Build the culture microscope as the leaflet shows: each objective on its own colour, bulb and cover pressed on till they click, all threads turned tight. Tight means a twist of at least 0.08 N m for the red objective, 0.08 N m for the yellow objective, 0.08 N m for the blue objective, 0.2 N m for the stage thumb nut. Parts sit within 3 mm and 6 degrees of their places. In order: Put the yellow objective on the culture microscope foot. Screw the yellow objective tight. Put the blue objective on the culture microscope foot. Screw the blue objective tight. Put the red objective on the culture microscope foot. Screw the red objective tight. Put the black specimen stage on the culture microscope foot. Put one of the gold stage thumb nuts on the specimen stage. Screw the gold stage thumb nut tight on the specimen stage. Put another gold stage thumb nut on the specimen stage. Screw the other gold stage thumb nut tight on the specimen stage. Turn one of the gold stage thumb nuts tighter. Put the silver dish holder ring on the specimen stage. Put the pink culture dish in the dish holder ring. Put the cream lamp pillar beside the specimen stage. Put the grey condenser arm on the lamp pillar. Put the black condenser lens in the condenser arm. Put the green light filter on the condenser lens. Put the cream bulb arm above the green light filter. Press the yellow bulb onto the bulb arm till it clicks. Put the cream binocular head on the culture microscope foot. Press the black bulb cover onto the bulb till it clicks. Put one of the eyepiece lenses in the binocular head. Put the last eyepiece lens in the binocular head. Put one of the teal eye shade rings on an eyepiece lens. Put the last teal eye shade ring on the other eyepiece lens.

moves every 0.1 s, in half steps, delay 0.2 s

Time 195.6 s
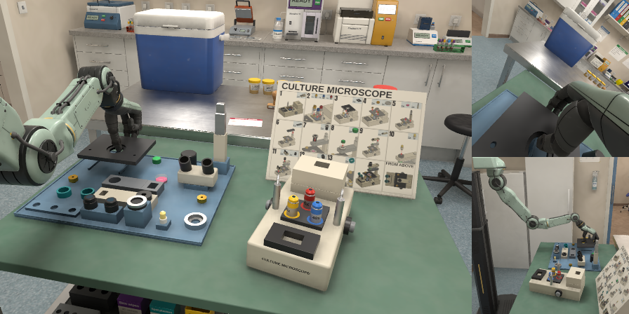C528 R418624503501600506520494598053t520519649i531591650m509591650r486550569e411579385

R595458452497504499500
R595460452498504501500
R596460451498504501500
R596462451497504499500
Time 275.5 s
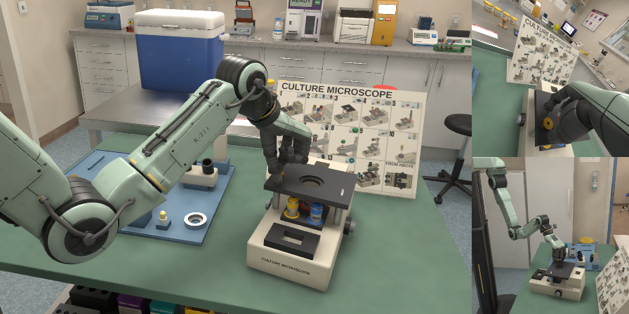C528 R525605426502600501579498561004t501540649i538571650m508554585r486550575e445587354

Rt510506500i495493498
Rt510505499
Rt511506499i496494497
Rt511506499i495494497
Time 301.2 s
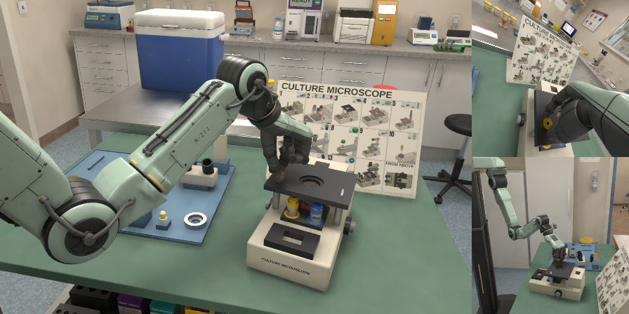C528 R526605426502600501579498561001t506542648i531570650m508554585r486551575e445587354

Rt516508498i495491497
Rt516509498i496490497
Rt511496501i496502500
Rt509493501i498505500
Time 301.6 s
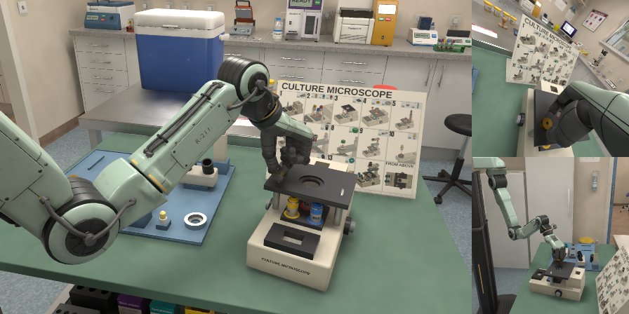C528 R526605426502600501579498561004t508540648i524573650m508554585r486551575e445587354

Rt507492501i500507500
Rt500496500i503504500
Rt492500500i509500500
Rt485505500i513495500
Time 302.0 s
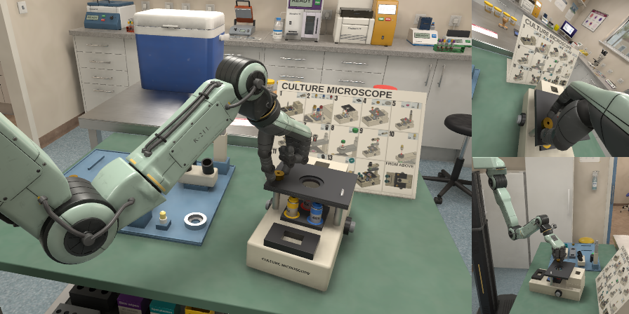C528 R525605426502600501579498561015t519533649i521579650m508554585r486551575e445587354

Rt485508500i513492500
Rt492509500i508492500
Rt501510500i500491499
Rt508512499i494489497
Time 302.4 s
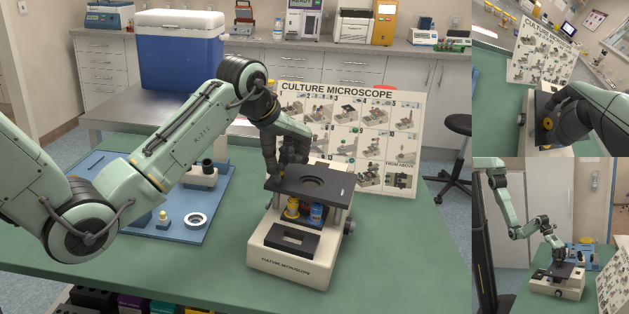C528 R525605426502600501579498561007t502538649i537573650m508554585r486551575e445587354

Rt510512498i493488496
Rt511507499i495492497
Rt512506499i496493497
Ri495493497
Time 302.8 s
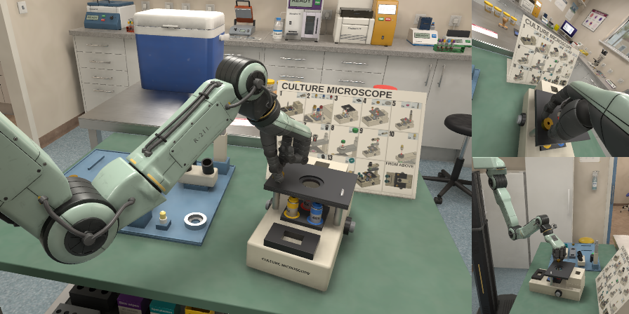C528 R525605426501600501579498561000t504544649i535568650m508554585r486551575e445587354

Rt513507499i494493497
Rt514507498i493493496
Rt515508497i494492496
Rt515508497i494491496
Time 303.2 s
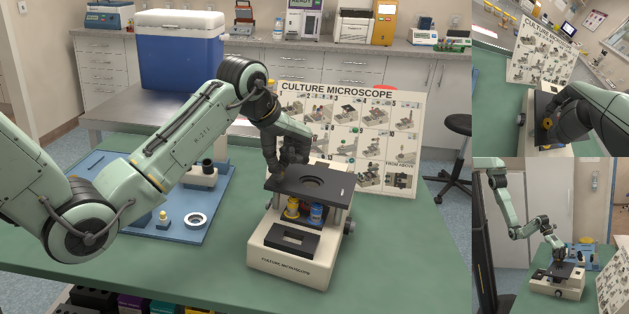C528 R526605426502600501579498561002t506541648i530571650m508554585r486551575e445587354

Rt515509498
Rt515510498i497490497
Rt507497501i497503501
Rt507494500i499506500
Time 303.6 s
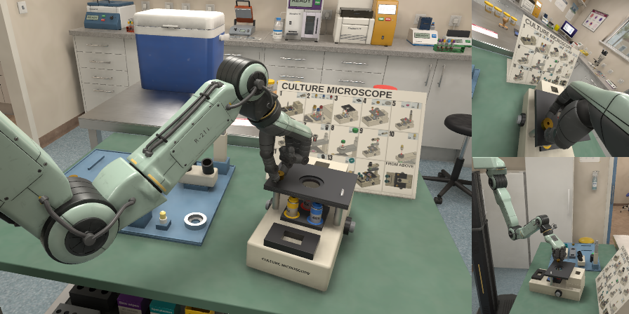C528 R525605426502600501579498561007t512538648i523574650m508554585r486551575e445587354

Rt504495500i501505500
Rt496498500i506502500
Rt488503500i512497500
Rt484508500i514493500
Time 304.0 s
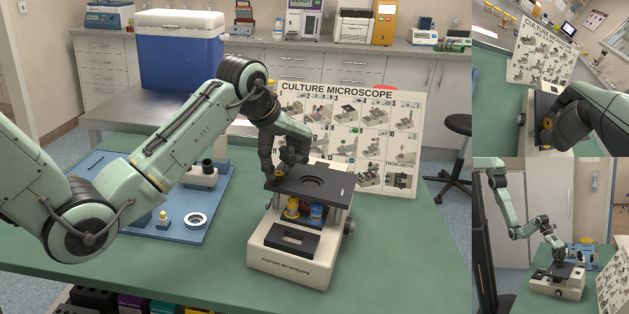C528 R525605426502600501579498561016t518532648i522579650m508554585r486551575e445587354

Rt488509500i510491499
Rt497509500i503492499
Rt506511500i496490498
Rt510512499i493488497
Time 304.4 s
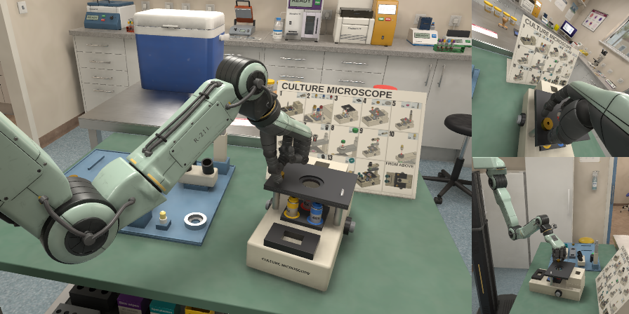C528 R525605426502600501579498561004t501539649i538571650m508554585r486551575e445587354

Rt511507500i494491498
Rt511506499i495492497
Rt512506499i495492497
Rt513507498i495492496
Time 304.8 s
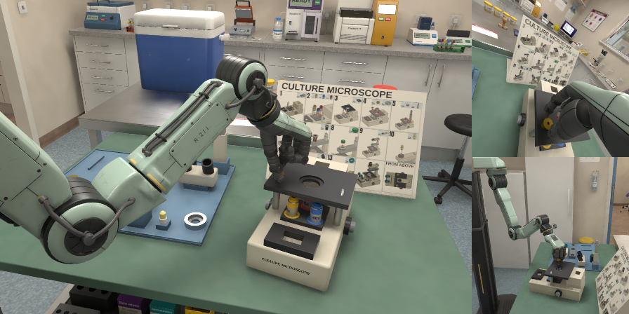C528 R525605426502600501579498561000t504543649i534569650m508554585r486551575e445587354

Rt514507498i494492496
Rt514507498i494492496
Rt515508498i494492496
Rt516508498i495491497
